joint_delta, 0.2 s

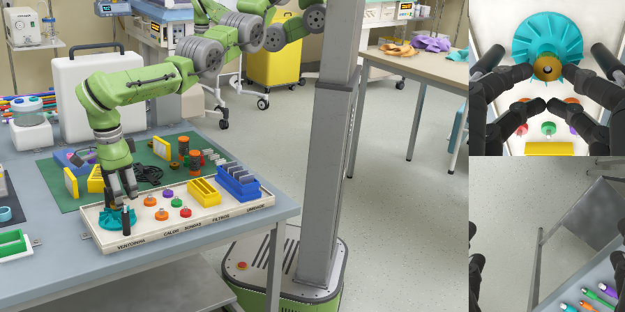R joints 0 -29 78 66 116 153 27, 443 -193 117, 0 0 -100, 1 100 0, 126, tips 18 -74 147, 18 74 147, -18 74 147, -18 -74 147. L joints 71 45 20 27 134 123 -156, 257 736 77, -9 -9 -99, 73 -68 0, 25, tips 18 21 148, 18 -20 147, -18 -8 143, -18 8 143. Torso joints 703. Base. Camera -283 1585 650, 28 -86 -43, -95 -32 3

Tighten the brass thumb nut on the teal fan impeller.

L508507484534507548726505t500503499i500497500m500496500r500504500
